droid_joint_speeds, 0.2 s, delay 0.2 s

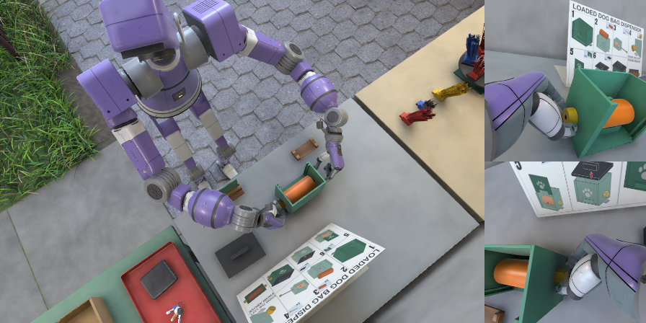R joints 71 10 -45 63 63 -72 60, 557 65 889, -43 71 -56, 78 -2 -62, 10, tips 15 30 124, 15 65 125, 6 45 63, -10 43 56. L joints 43 47 -23 79 101 -43 -4, 557 244 890, 4 -74 -67, -100 2 -9, 16, tips 17 -25 124, 15 -69 126, 7 -45 63, -10 -43 56. Torso joints 465. Base. Camera 759 -144 2037, -34 16 -93, 58 81 -7

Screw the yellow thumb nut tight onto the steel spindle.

[0.00, 0.00, 0.00, 0.00, 0.00, 0.00, 0.00, 1.00, 0.000, 0.000, 0.000, -0.001, -0.005, -0.003, 0.000, 0.000, 0.000, 0.000, 0.000, 0.000, 0.00, 0.00, 0.00, 0.00, 0.00, 0.00, 0.00, 0.69, -0.003, 0.020, 0.002, 0.000, -0.020, -0.001, 0.000, 0.001, 0.022, 0.000, 0.009, 0.030, 0.000, 0.000, 0.000, 0.00]
